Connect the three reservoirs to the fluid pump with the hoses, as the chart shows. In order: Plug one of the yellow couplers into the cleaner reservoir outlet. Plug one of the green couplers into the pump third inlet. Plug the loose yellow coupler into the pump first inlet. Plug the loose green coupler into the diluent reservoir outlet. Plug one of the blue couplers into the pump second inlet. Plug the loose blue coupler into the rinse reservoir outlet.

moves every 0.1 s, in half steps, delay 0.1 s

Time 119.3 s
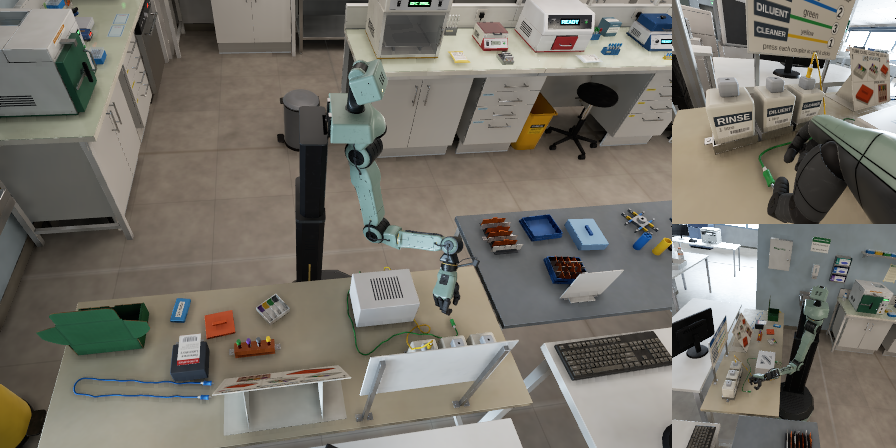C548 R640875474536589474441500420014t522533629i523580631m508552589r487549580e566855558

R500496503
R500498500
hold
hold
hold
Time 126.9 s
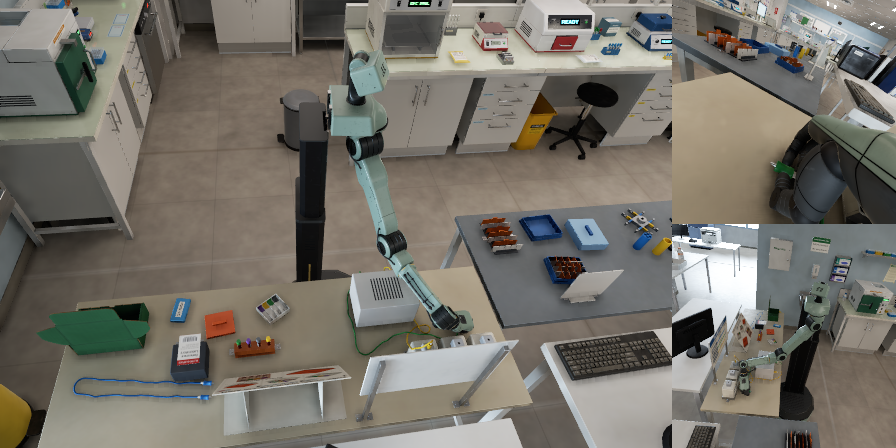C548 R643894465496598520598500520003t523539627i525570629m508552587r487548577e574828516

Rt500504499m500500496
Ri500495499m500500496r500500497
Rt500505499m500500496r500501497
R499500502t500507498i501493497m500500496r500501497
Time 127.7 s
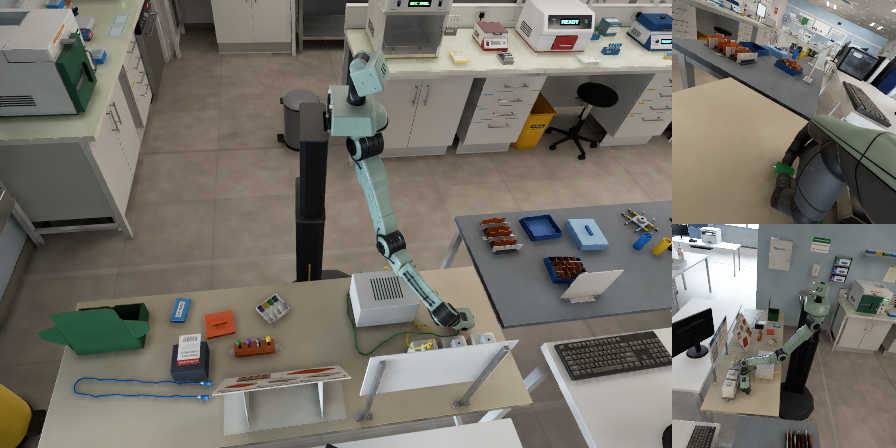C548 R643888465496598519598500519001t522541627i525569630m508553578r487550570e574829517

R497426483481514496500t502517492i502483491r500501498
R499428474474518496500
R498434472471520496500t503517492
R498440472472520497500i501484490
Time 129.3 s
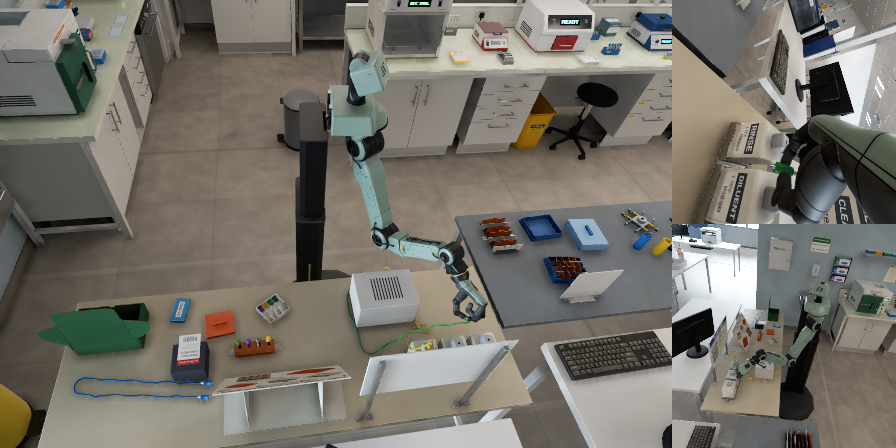C548 R638844442478578442593498462001t522541628i526569631m508554576r487551567e572840538

R494476481472520515500
R494478481472520515500i503484490
R494478481472520515500
R494478481473520517500
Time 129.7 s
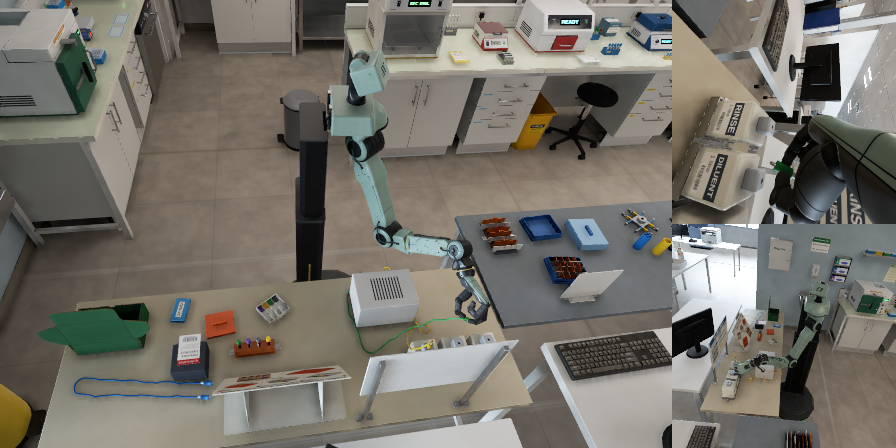C548 R636838437461562432586498449001t524541628i526569631m508554575r487551567e575840541

R494480481474520518500
R496482482476520520500i500483489
R494482481478520521500
R494482481478520521500
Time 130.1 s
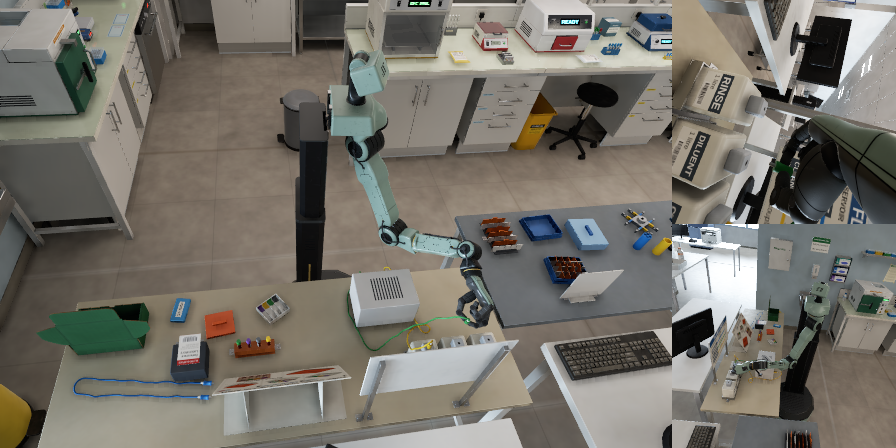C548 R634833433442542430577499436001t524541627i526569631m508554575r487551567e580838541

R492484480478520521500
R492486477480520520500
R492488474484516518500
R491494471487512515500
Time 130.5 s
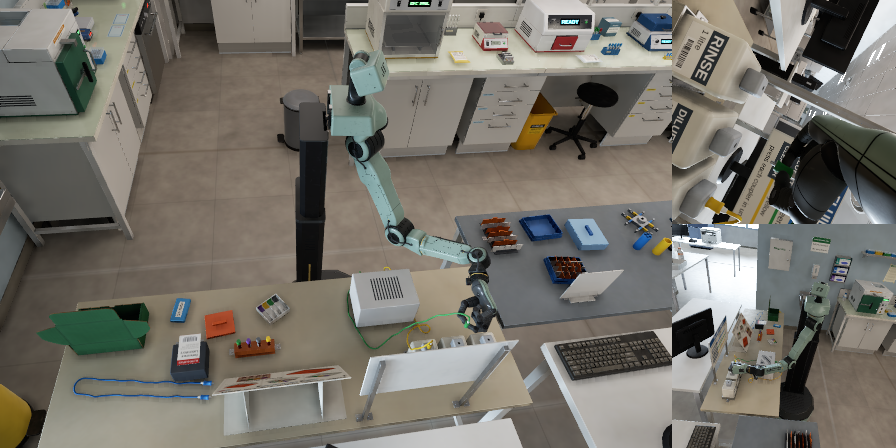C548 R631828428427521435566499425001t525541627i524569630m508554575r487551567e586835539

R492502470491508509500t501514494i503486491r500501499
R494506471t501509497i502490494m500500499
R496504482
Rt500506498i501493496
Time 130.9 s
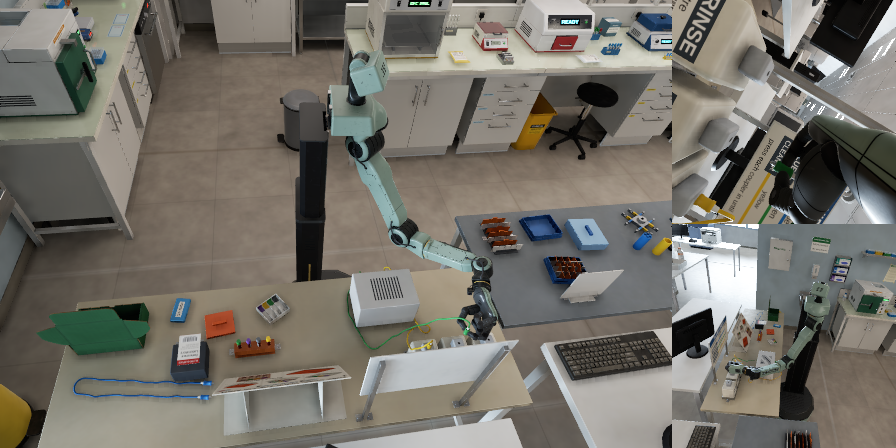C548 R629828422423514438562499422002t525540628i524569631m508554575r487552567e589831535

Rm500500501
Rt500507497
hold
hold
hold
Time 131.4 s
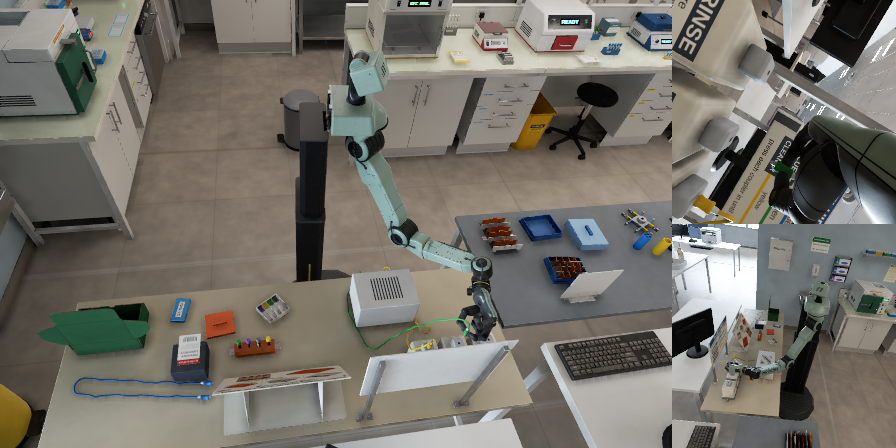C548 R629828422423514438563499422003t525540628i524569631m508554576r487552567e588831534

hold
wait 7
R500520500503500502500
R499538502508500503500
R500546503508502503500
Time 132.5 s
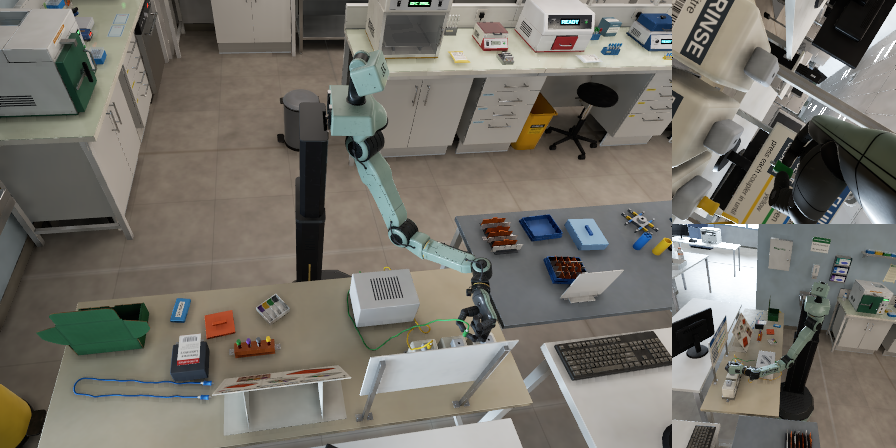C548 R629831422423515438563501422003t525540628i524569631m508554576r487552567e588831534

R500546503508502503500t499507497i502492495r500500501
R500540503506500502500t499508497i502491495
R500534500504500501500t499507497i502492495
R500526500503500500500
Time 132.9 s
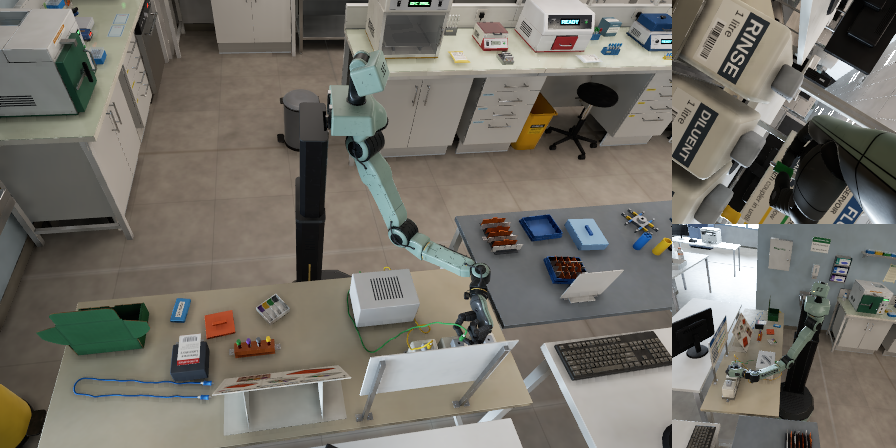C548 R629841422422516439562506422003t524540628i525569630m508554576r487552567e588832534

R500520500
hold
R499504502
R499500502
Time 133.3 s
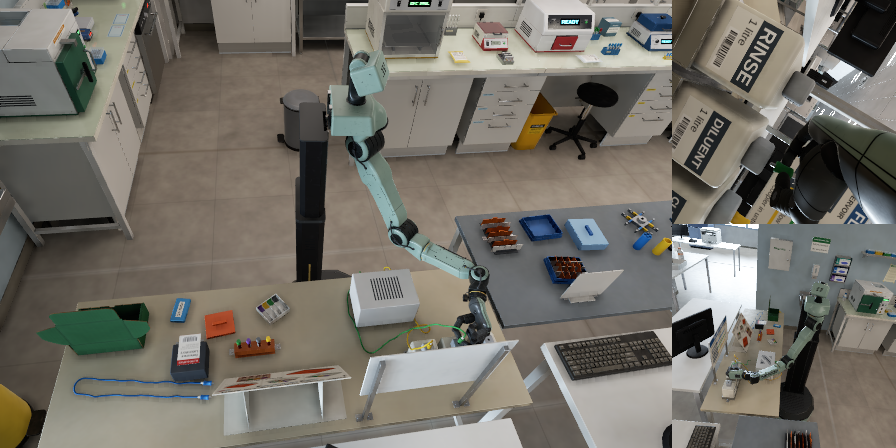C548 R629844422422517440562507422003t523540628i525569630m508554576r487552567e588832534

hold
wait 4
R501500498
R504502495
R504504495
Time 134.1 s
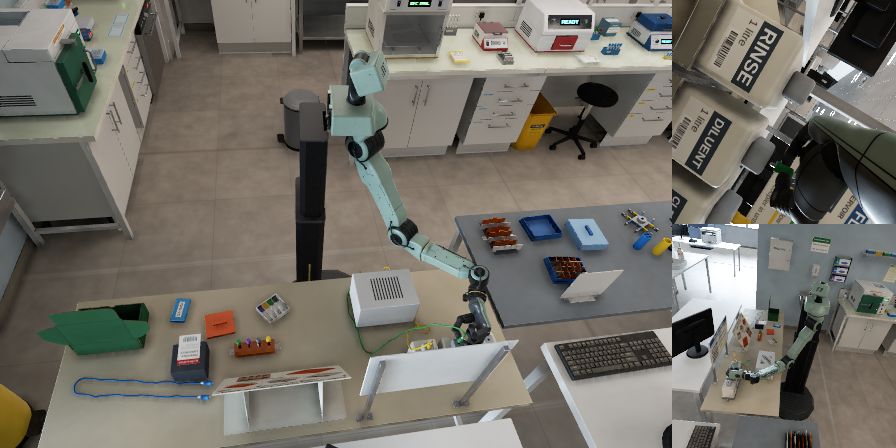C548 R629845422422517440562507422003t523540628i525569630m508554576r487552567e588832534

R501504498
R500504500498500499500
R502504501
R502504501
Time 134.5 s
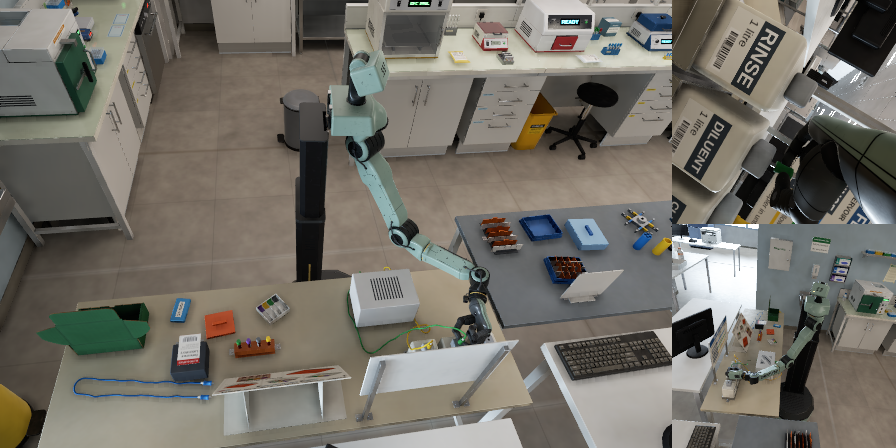C548 R630846422422517440562506422003t523540628i525569630m508554576r487552567e589831534

R500506500498500499500
hold
Rt502509496i501491495
Rt503511495i502489494
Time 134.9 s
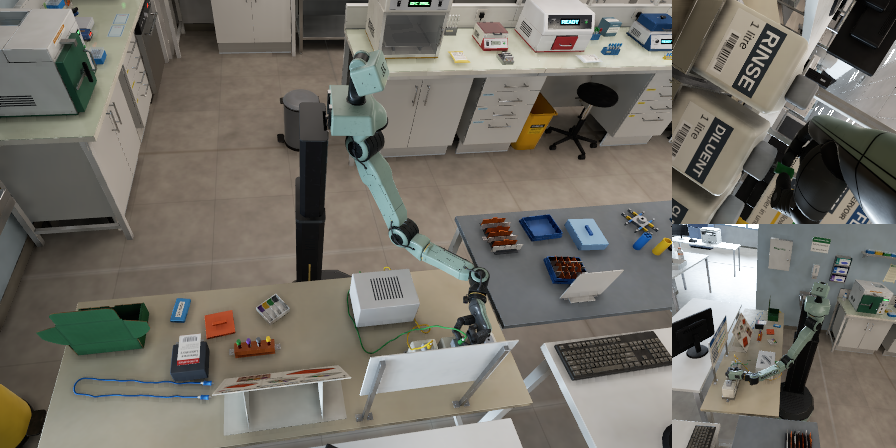C548 R630846422422517439562505422003t522540628i525569630m508554576r487552567e589831534

Rt503513494i502488493
Rt503515493i503486492
R499502502495500494500t503517492i503484490
R496502505480500483500
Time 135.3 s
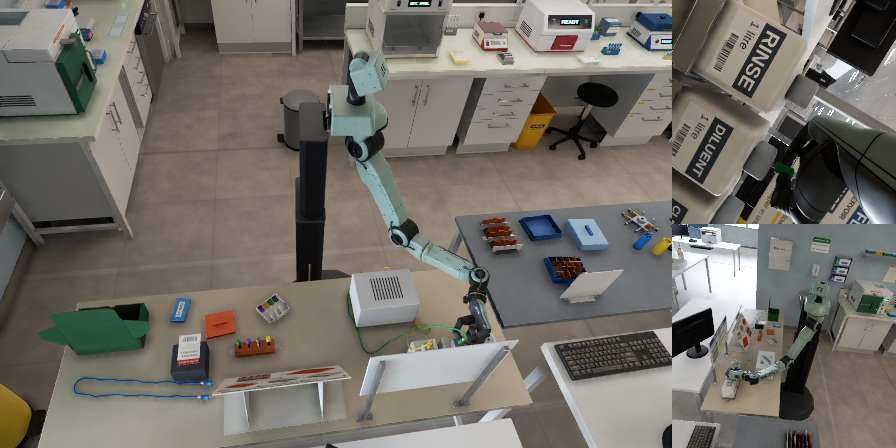C548 R630846422422517439562505422002t522540628i526569630m508554576r487552567e589831534

R494504508475498480500t503517492i500482489
R495506506483498486500i503483490
R496510502490500493500
R497516500494500495500
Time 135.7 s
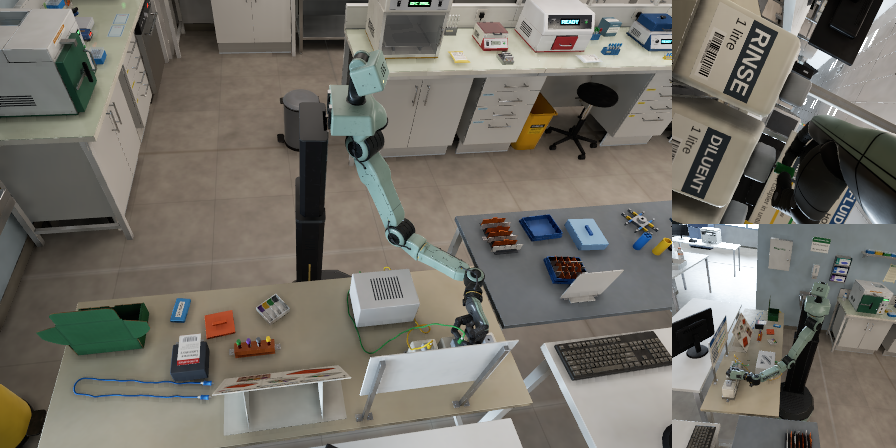C548 R629846423425518436562486423001t522541628i525569630m508554576r487552567e586834537

R499522502494500495500
R496524505494500495500
R495528504494500495500
R496530502
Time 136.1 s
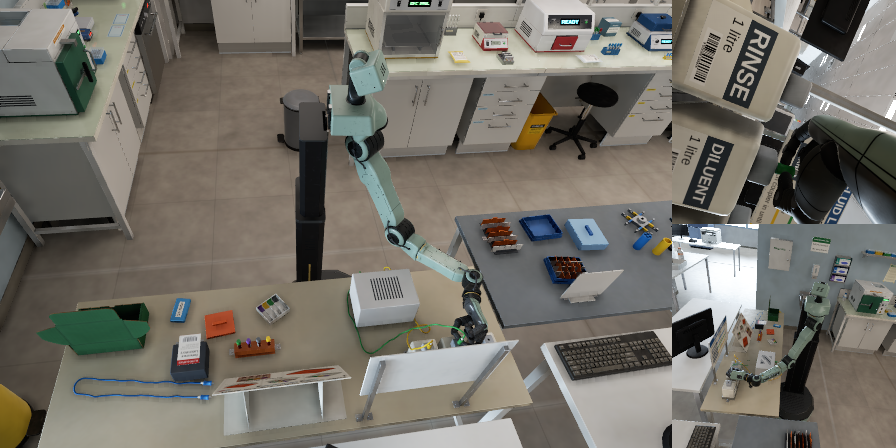C548 R629848423426518435561478424000t520542627i527569630m508554576r487552567e585834537

R496526502498500499500
hold
Rt506516492
hold
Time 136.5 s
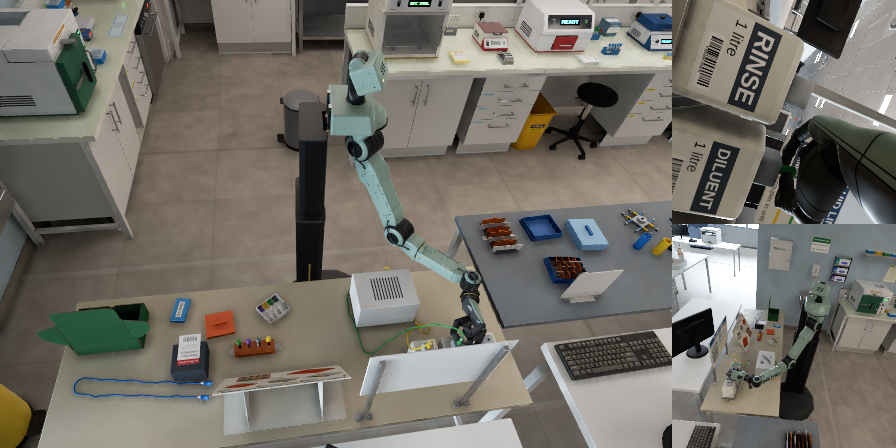C548 R629849423426518435561474425000t518543627i527569630m508554576r487552567e585834537

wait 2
R500510497515500513500t505512494i500484492
R502500494524500522500t502505498i499494498
R501500496517500517500t499500500i501500500
R500500497i500501500
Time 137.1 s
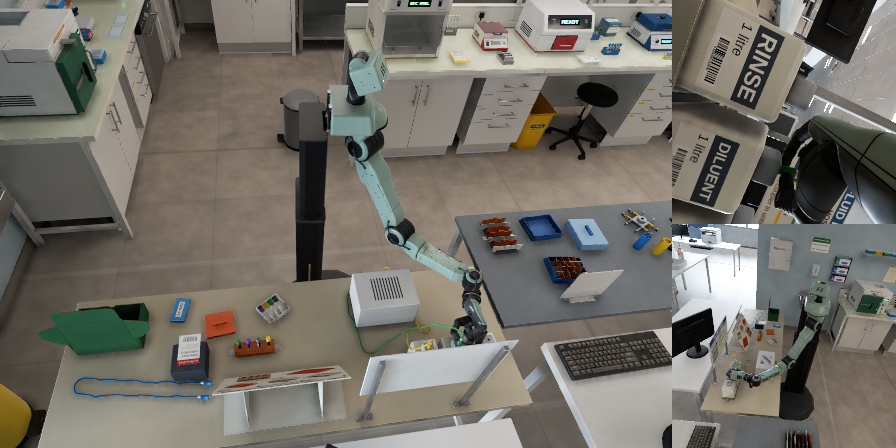C548 R629849423425518436562486423001t518541628i526568630m508554576r487552567e586834537

Rt500501499i501501500
Rt500501499i500501500
Rt500499499i501503500
Rt501494500i499508500m500499503r500499503
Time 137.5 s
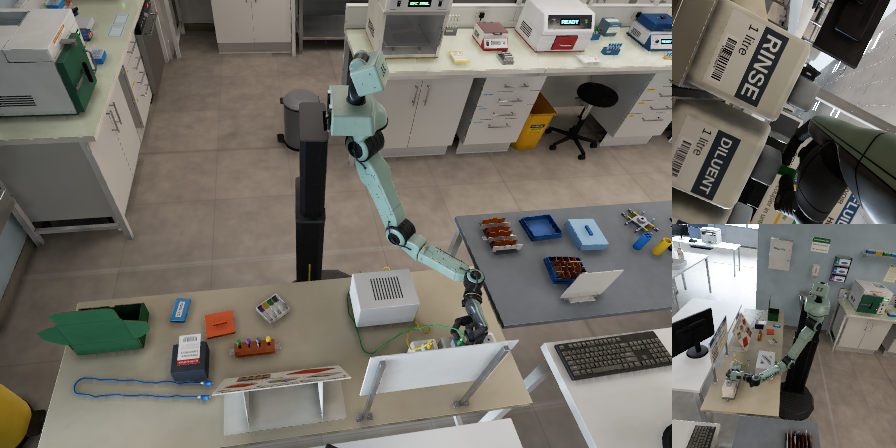C548 R629849423425518437563490423003t518540628i527570630m508554576r487552567e586834536

Rt503492502i497509500m500499507r500498506
Rt505492502i498506500r500499506
Rt503498501i497502500m500500507r500499507
R504498505t501501500m499500507r500499506
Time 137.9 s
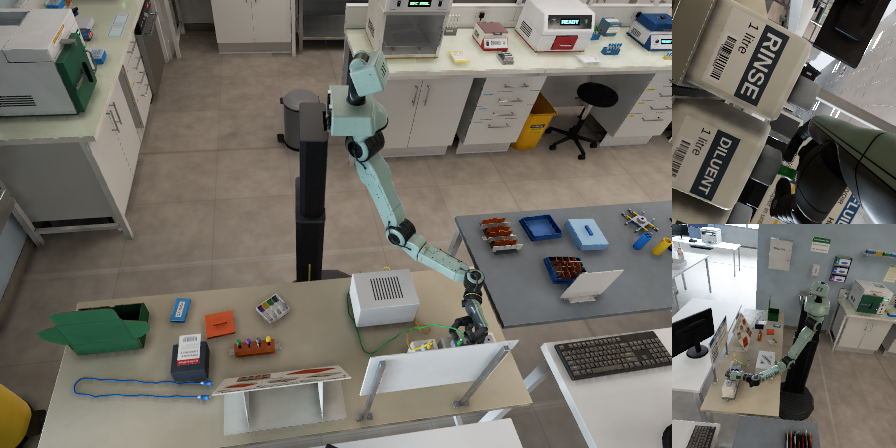C548 R629849422424517437562490423015t520532629i525579631m508553581r487550573e586833536

R518488516t500503499m499499506r500498505
R527478534501502498500
R519470558505506494500m500500502
R493470574505510489500
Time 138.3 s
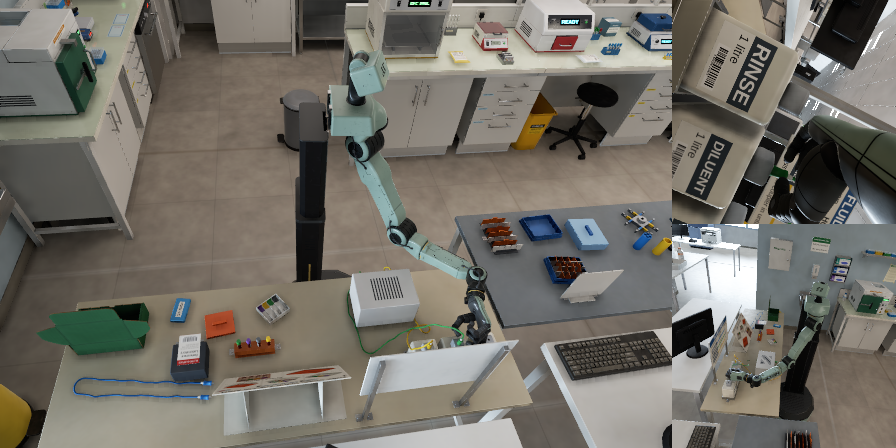C548 R633846426424518437562490422013t522534629i523579630m507552589r487549579e588833537

R458478576507514483500
R429484567510514483500
R417484561509512484500
R412482557509512484500
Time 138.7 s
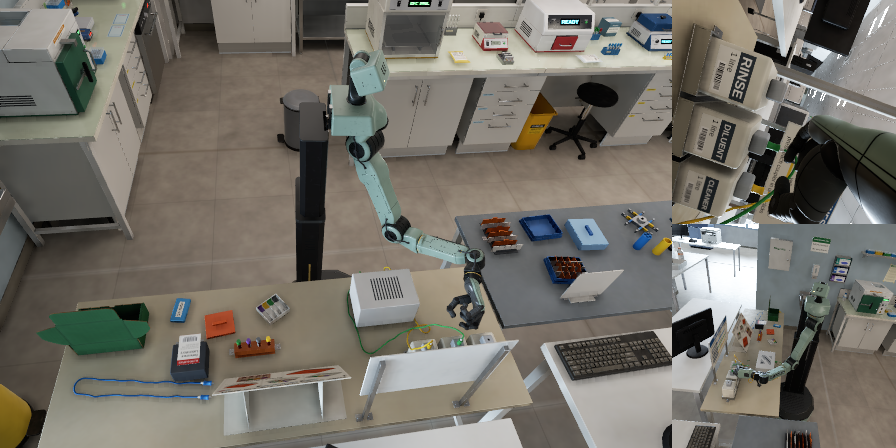C548 R625842442423530445555488417013t522534628i523579630m508552590r487548579e581839546

R410478553507512483500
R407476551507512483500
R403476549506512482500
R406478545502514480500
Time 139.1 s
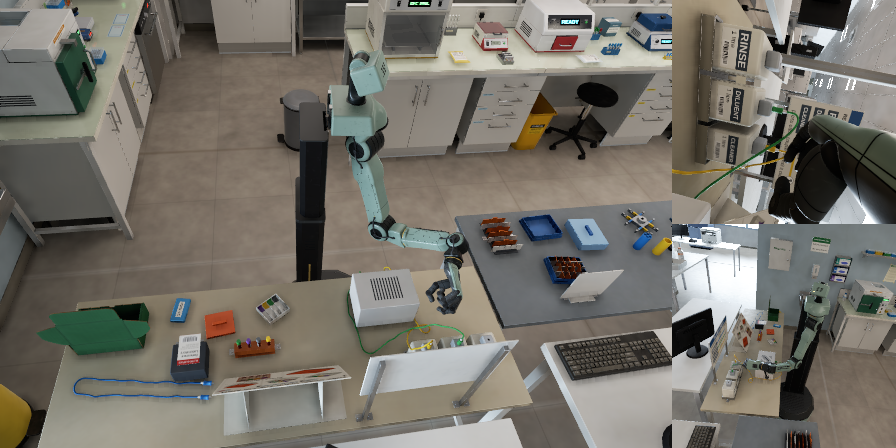C548 R606838455424544452547486413013t522534628i523579630m508553590r487548579e568846554

R416484538498516482500
R429488530497514483500
R448492521498510489500
R465494514500508493500
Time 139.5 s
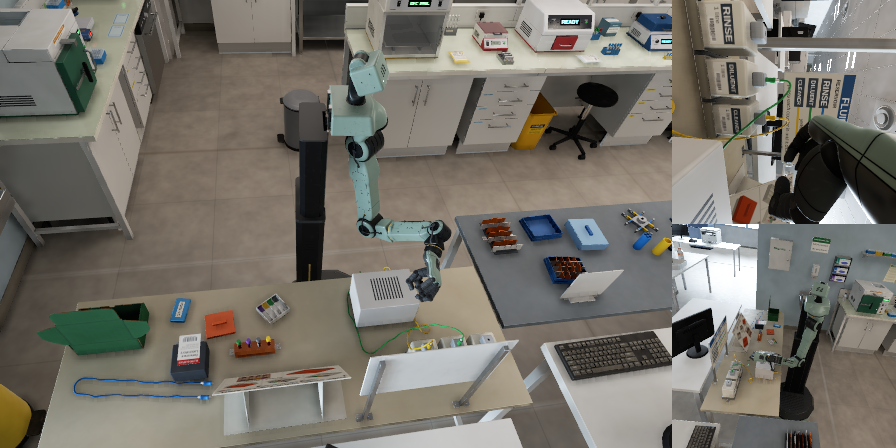C548 R588834464428556458537480409013t522534628i523579630m508553590r487548579e557849560

R484498506
R494500501
hold
hold
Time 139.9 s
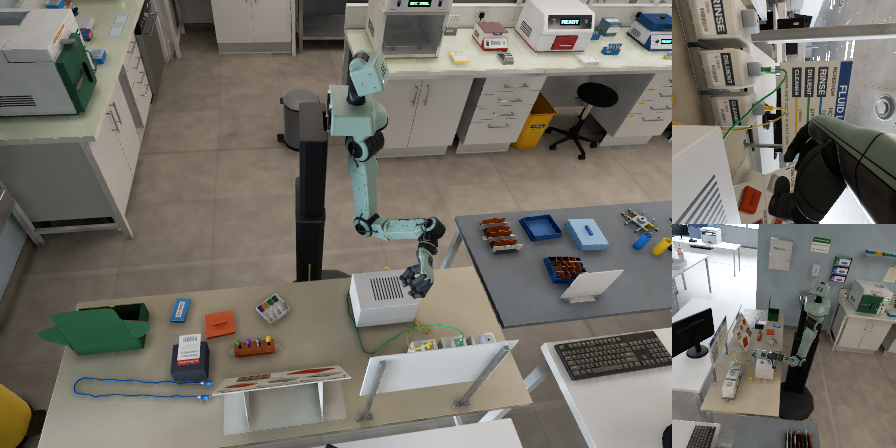C548 R583834466429558461533478408013t522534628i523579630m508553590r487548579e555850562

hold
B497500500
R500500500498500499500 B492500500
B486500500
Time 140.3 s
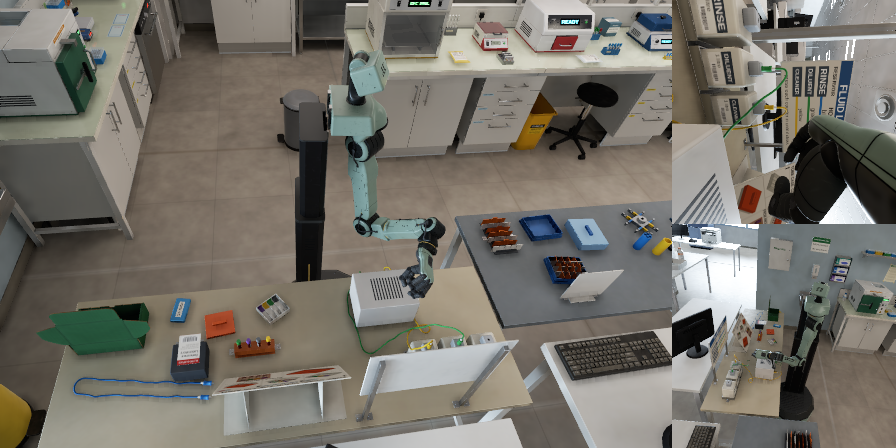C548 R582834466429558461533478408013t522534628i523579630m508553590r487548579e554850562

R496498499 B481500500
R496498499500500500500 B476500500
B471500500
B465500500
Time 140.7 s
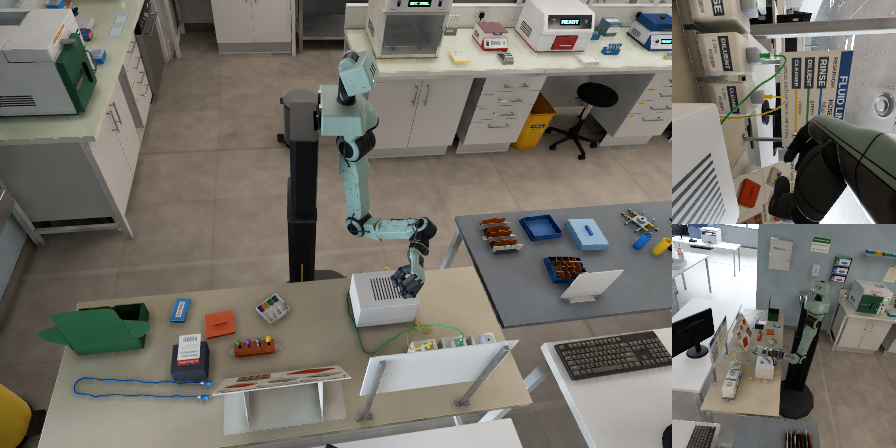C548 R573834465429558460533478408013t522534628i523579630m508553590r487548579e546850561

B461500500
B456500500
B452500500
B449500501
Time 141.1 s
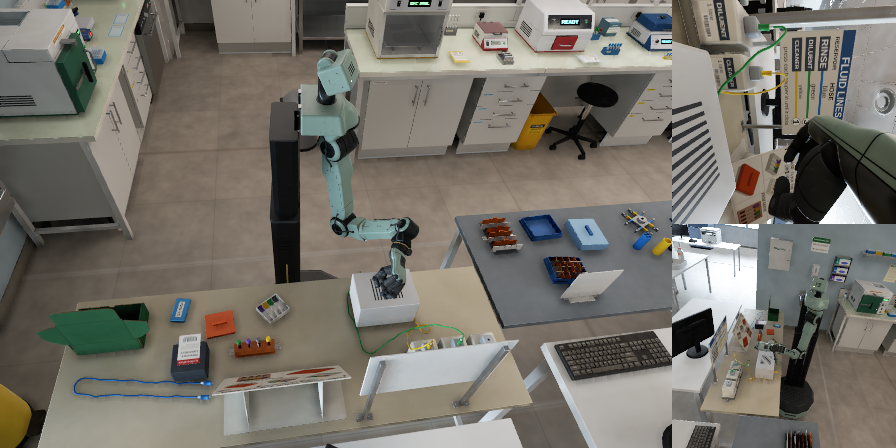C548 R555834464429558460533478408013t522534628i523579630m508553590r487548579e529850560

B446500501
R500500500 B443500500
B440500500
B438500500
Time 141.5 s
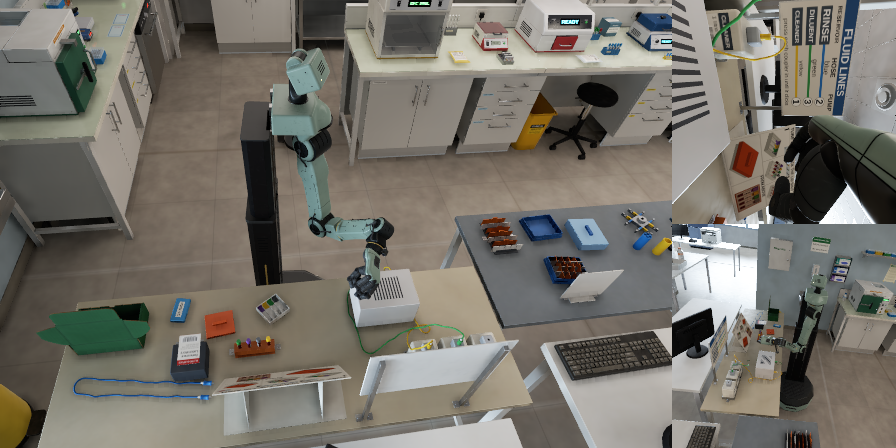C548 R530834463429558460533478408013t522534628i523579630m508553590r487548579e505850559

B437500500
B436500500
B436500500
B436500500
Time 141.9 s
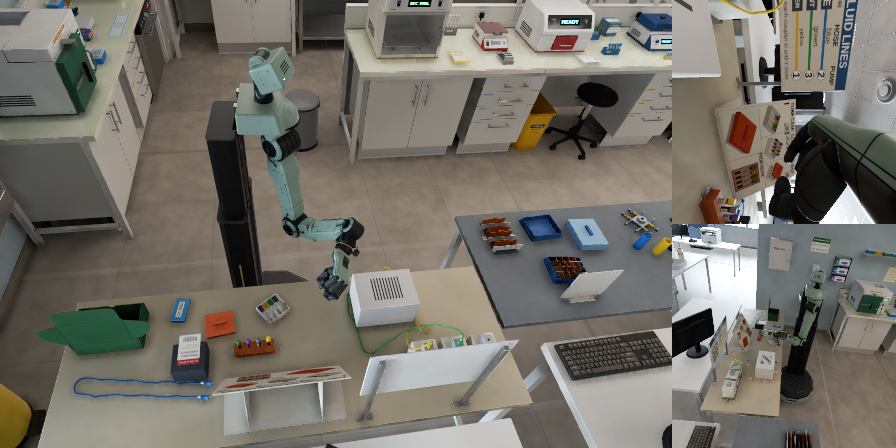C548 R502834461429558460533478408013t522534628i523579630m508553590r487548579e477850557

B436500501
B437500501
B439500500
B441500500
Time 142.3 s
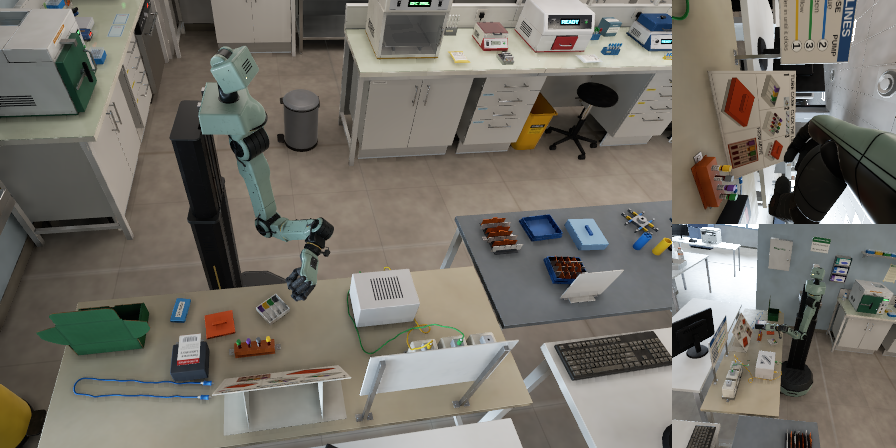C548 R474834460429558460533478408013t522534628i523579630m508553590r487548579e449850556

B443500500
B446500500
B449500500
B453500500
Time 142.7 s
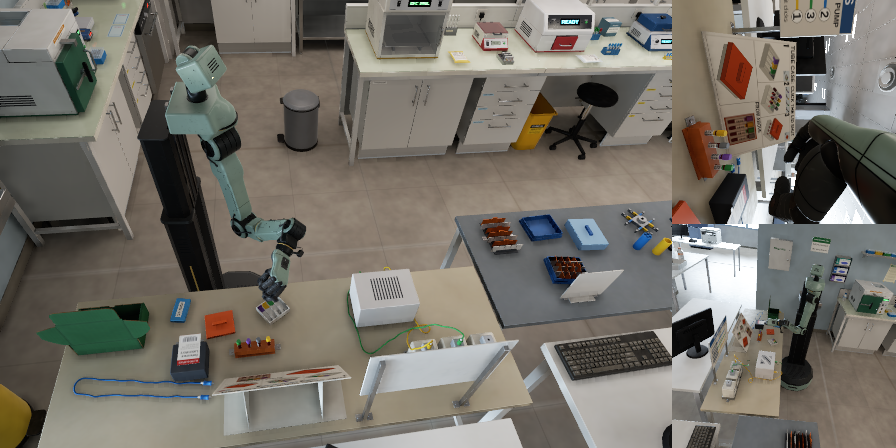C548 R449834458429558460533478408013t522534628i523579630m508553590r487548579e423850554

B457500500
B462500501
B467500501
B471500500
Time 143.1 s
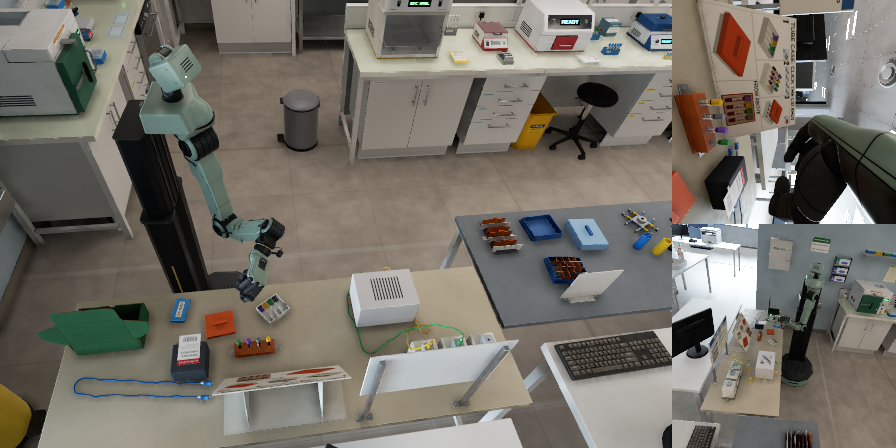C548 R430834457429558460533478408013t522534628i523579630m508553590r487548579e404850553

B476500500
B482500500
B487500500
B493500500
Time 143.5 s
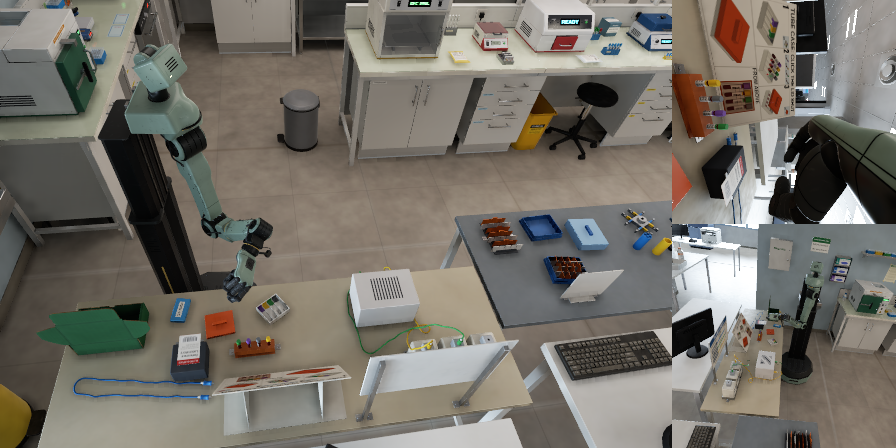C548 R420834456429558460533478408013t522534628i523579630m508553590r487548579e393850552

hold
hold
hold
hold
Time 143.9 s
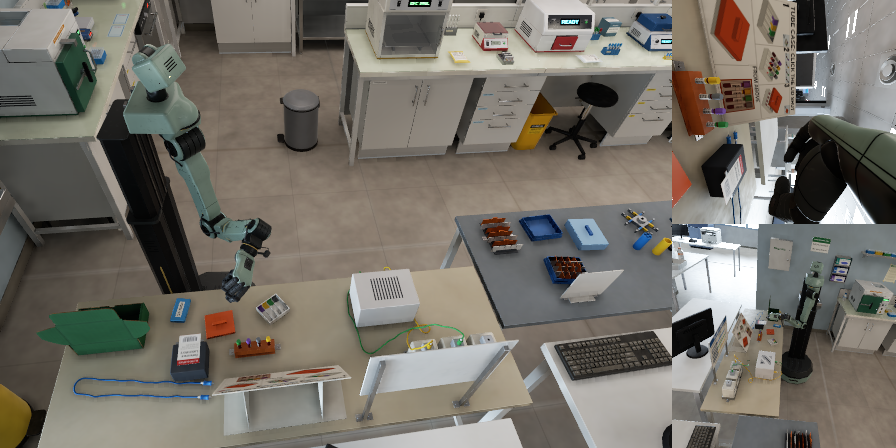C548 R420834456429558460533478408013t522534628i523579630m508553590r487548579e391850552

hold
R494506478505498494500t501501500i500498500
R490514453509498487500i500498499m500500499
R484520427517496480500t500500501i500499500m501500500
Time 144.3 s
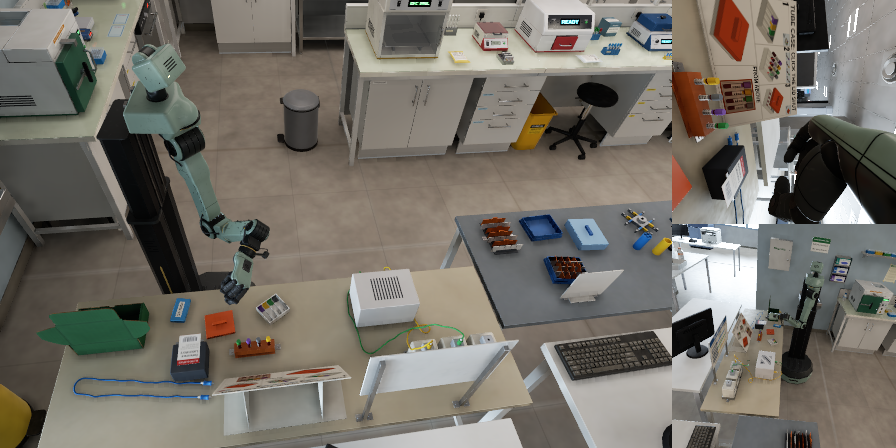C548 R419835453431561461533479408012t522535628i523578630m508553590r487548579e391850551

R479526406520496475500t500501500i500498500m501500500
R476528396521496471500t500505498i500495498m500500497r500500498
R476528396521496468500t500500499i500499500m499500500r500500501
R476530396519498467500t500500501r500500501
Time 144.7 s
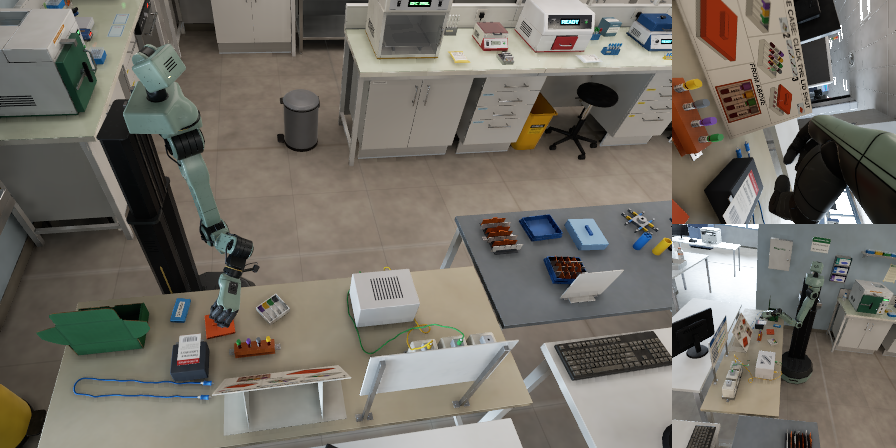C548 R415842433445579471532488406007t522537628i524575629m508553588r487548578e395847539

R474532395519498467500m500500502
R474534395517498466500
R474534395516500467500
R474536400515502466500
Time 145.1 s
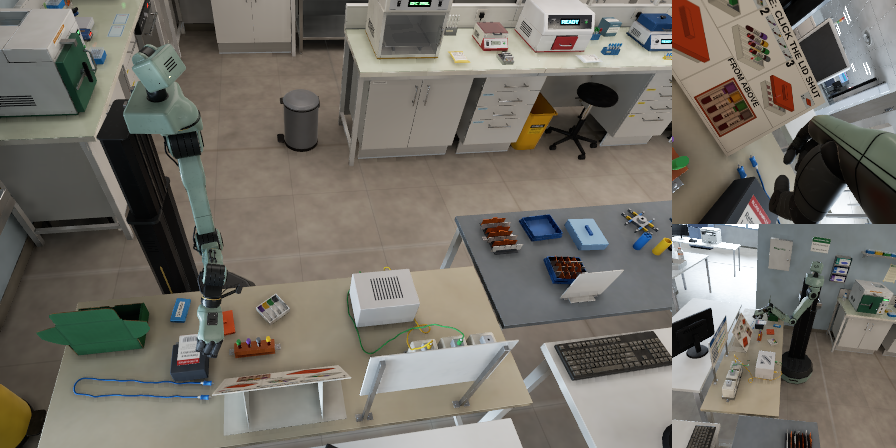C548 R410850410466593484530494405009t522536629i524577630m508552589r487548580e393841520

R476536404513504465500
R476538411513504465500
R476540421510504465500
R475546435509504464500
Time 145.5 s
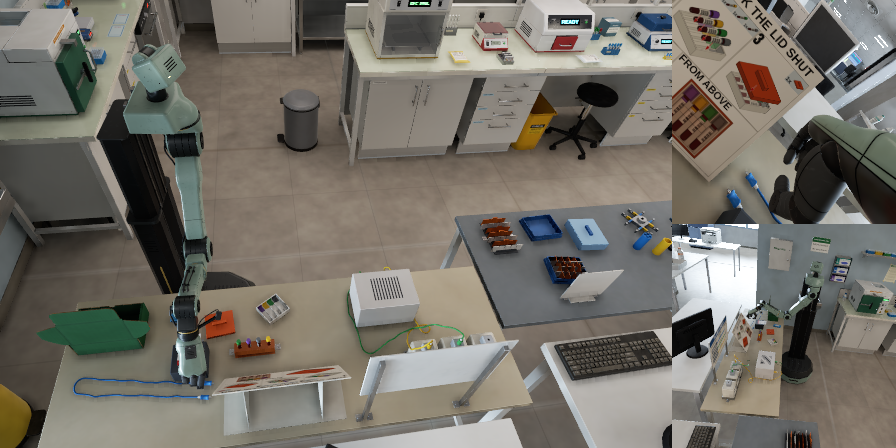C548 R406858390491599496526499404009t522536629i524577630m508552589r487548580e388831502

R475548450510502463500
R471550472510502463500
R471554492509502464500
R476558505506500467500
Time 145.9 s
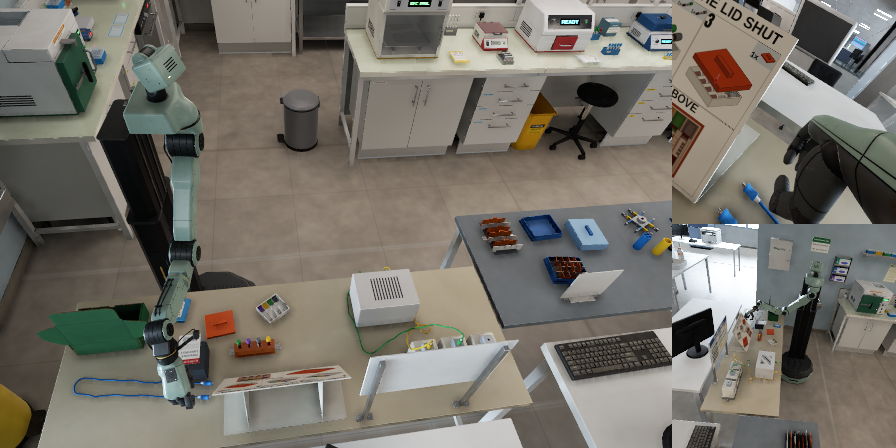C548 R401869381518598505525501403009t522536629i524577630m508552589r487548580e379823492

R483556507504500474500
R489548505503500485500
R496538502
R502522501498500499500
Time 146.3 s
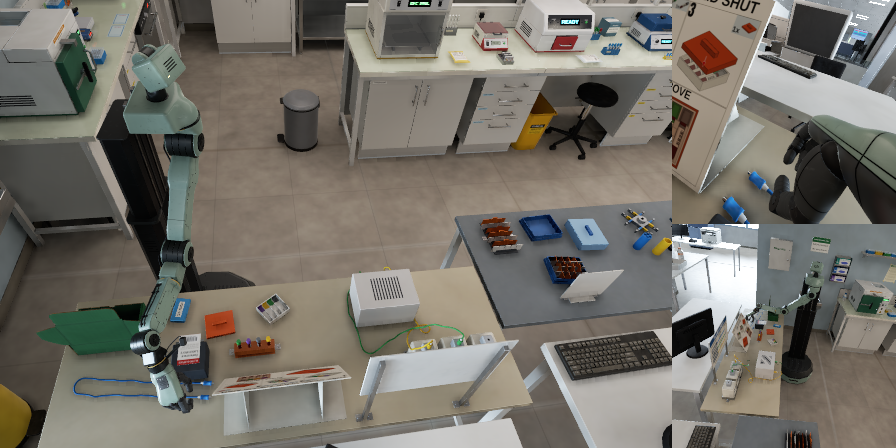C548 R398880382533594509525500403009t522536629i524577630m508552589r487548580e373822491

R502508501
hold
R499500502
hold
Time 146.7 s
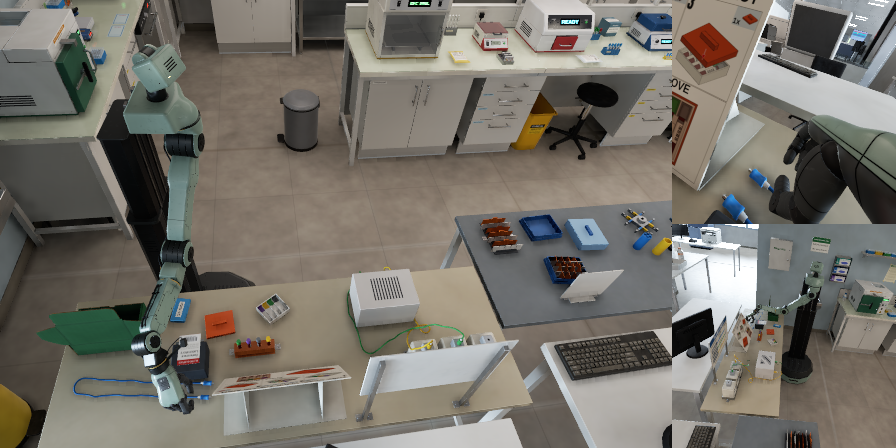C548 R398882382533594508525500403009t522536629i524577630m508552589r487548580e373822491

hold
hold
R516508504500502500500
R533516509501506498500
R541526512501508498500
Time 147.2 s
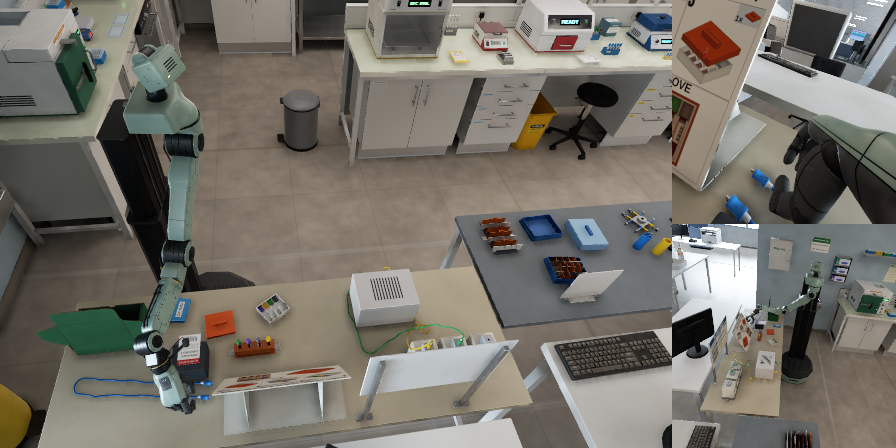C548 R401884383533594508524500403009t522536629i524577630m508552589r487548580e374823492

R536532511500506500500
R521536508
R506532502500502500500t500502499i500499500
R500526500t500506499i501495500
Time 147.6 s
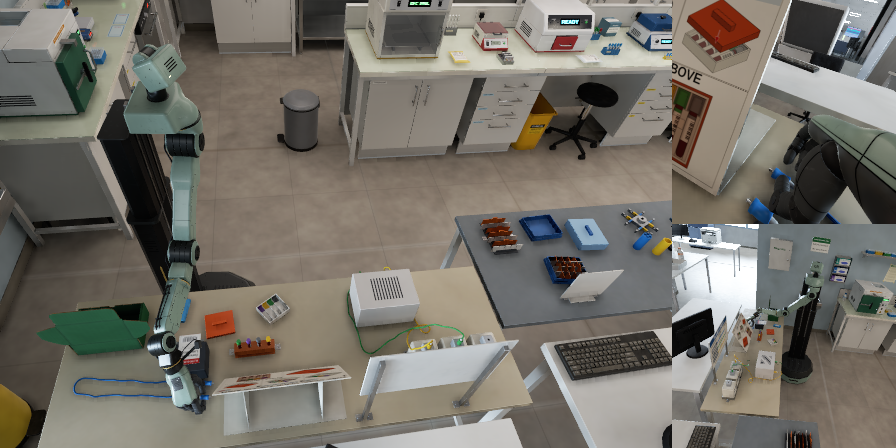C548 R407891385534594507520500402009t522536629i524577630m508552589r487548580e377825494

R500520500
Rt500503500i501495500
Rt500497500i499500500
Rt500499499i500498498m500500499r500500498
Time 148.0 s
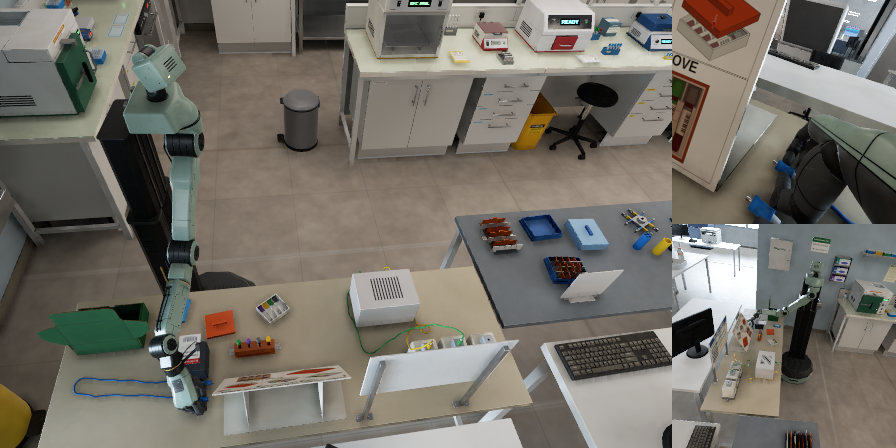C548 R407894384534594507520500402003t523540628i524573631m508552589r487548580e377824493

Rt500502498i500496497m500500496r500500496
Rt500504498i501496498
Rt500505499i501496499m500500496r500500496
Rm500500496r500500497
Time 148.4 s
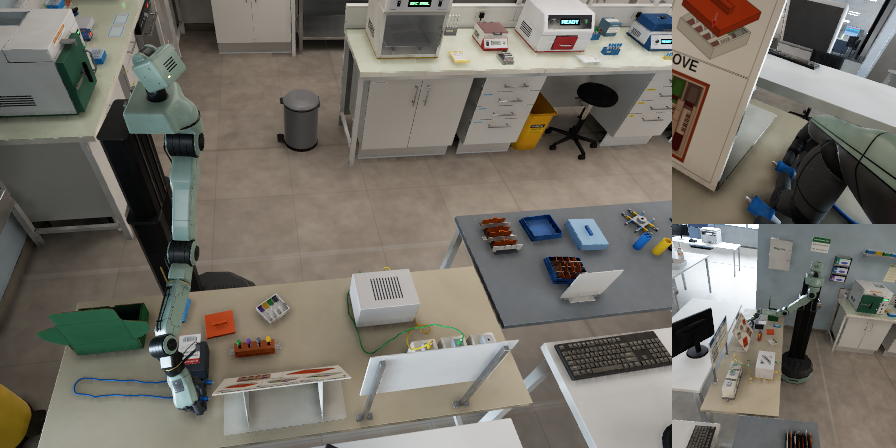C548 R407894385534594507520500402003t523540627i524571629m508553586r487549576e377824493

R500502500i500496499m500500496r500500497
Rm500500496r500501497
Rm500500496r500501497
Rt501505499i501495499m500500496r500501497
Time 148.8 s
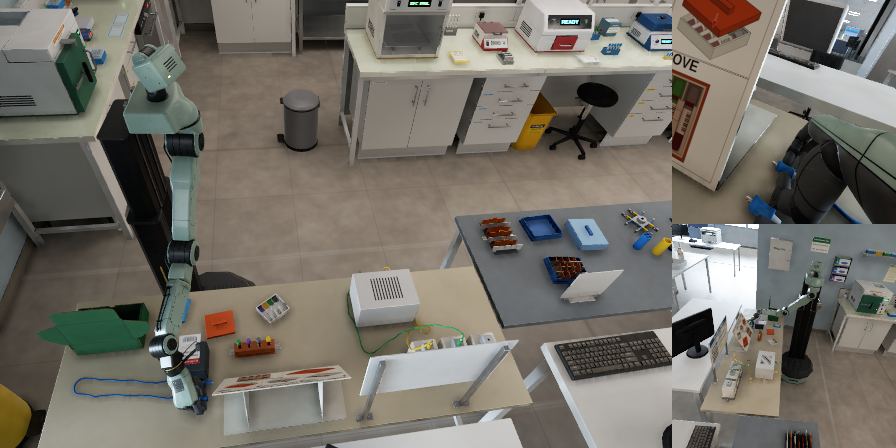C548 R407894385534594507520500402003t523540627i524571630m508553581r487549572e377824493

R500496500t501508497i502492497m500501497r500501497
R498476496t502514494i503487494r500501498
R487450493t502517492i503484491r500501499
R469428492m500500499r500501499
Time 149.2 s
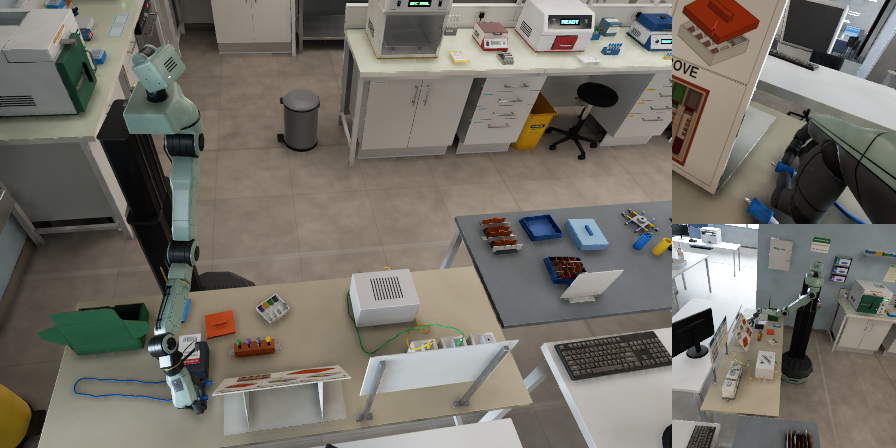C548 R406891384534594507520500402001t522541627i526570630m508554577r487550569e377825494

R451418492498500499500t503517492i501483491
R443416491t504517492
R440416491500502497500m500501499
R439414493
